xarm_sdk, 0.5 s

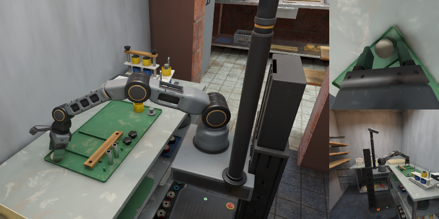R 686 258 848, 24 33 -91, 81 -58 0, 61. Base. Camera -45 834 1575, 30 -78 -55, -94 -34 -2
arm.set_servo_cartesian([685.7, 258.0, 848.1, -179.9, -24.1, 54.4])
arm.set_gripper_position(548)
base.move(0.0, 0.0, 0.0)

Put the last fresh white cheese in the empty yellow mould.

arm.set_servo_cartesian([685.6, 257.3, 835.5, -180.4, -24.1, 54.7])
arm.set_gripper_position(421)
base.move(0.1, 0.1, 0.0)
